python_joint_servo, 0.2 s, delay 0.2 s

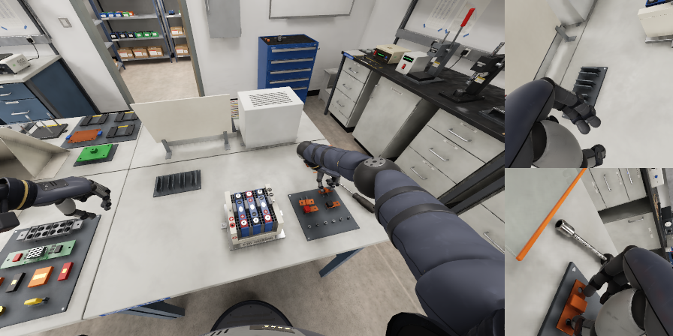R joints 71 17 -111 34 69 -94 99, 575 -357 30, -46 -8 -89, 12 -99 2, 14, tips 15 27 124, 15 67 125, 6 43 74, -10 40 66, -22 39 60. L joints 112 104 -113 121 97 -56 -21, 392 401 243, -1 0 -100, -82 57 0, 19, tips 15 -30 124, 24 -64 125, 7 -64 125, -10 -40 66, -22 -39 60. Torso joints 867. Base. Camera 129 -4 677, 67 -4 -74, -5 -100 0
right.servo_j([1.245, 0.294, -1.942, 0.593, 1.212, -1.636, 1.726])
right.gripper.move(0.014)
right.move_thumb(0.015, 0.027, 0.124)
right.move_index(0.015, 0.067, 0.125)
right.move_middle(0.006, 0.043, 0.074)
right.move_ring(-0.010, 0.040, 0.066)
right.move_little(-0.022, 0.039, 0.060)
left.servo_j([1.947, 1.814, -1.979, 2.111, 1.690, -0.972, -0.361])
left.gripper.move(0.019)
left.move_thumb(0.015, -0.030, 0.124)
left.move_index(0.024, -0.064, 0.125)
left.move_middle(0.007, -0.064, 0.125)
left.move_ring(-0.010, -0.040, 0.066)
left.move_little(-0.022, -0.039, 0.060)
torso.move(0.867)
base.move(0.000, 0.000, 0.000)

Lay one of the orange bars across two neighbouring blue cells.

right.servo_j([1.243, 0.292, -1.942, 0.589, 1.213, -1.634, 1.724])
right.gripper.move(0.007)
right.move_thumb(0.015, 0.032, 0.124)
right.move_index(0.015, 0.062, 0.125)
right.move_little(-0.021, 0.039, 0.060)
left.servo_j([1.947, 1.813, -1.979, 2.111, 1.690, -0.972, -0.361])
left.move_middle(0.007, -0.063, 0.125)
left.move_little(-0.021, -0.039, 0.060)
